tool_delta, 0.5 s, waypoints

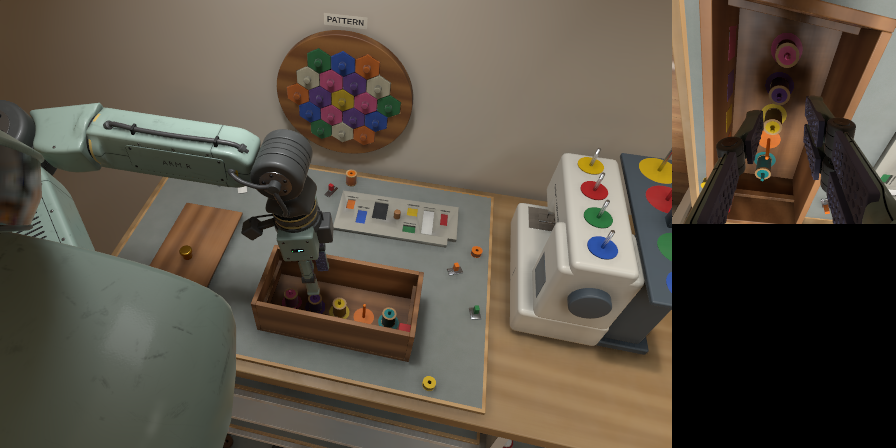R -40 676 474, 12 99 0, 4 -1 100, 36. Base. Camera 788, 0 76 65, 100 0 0

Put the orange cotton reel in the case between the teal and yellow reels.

R482585485496494469500 B500500500
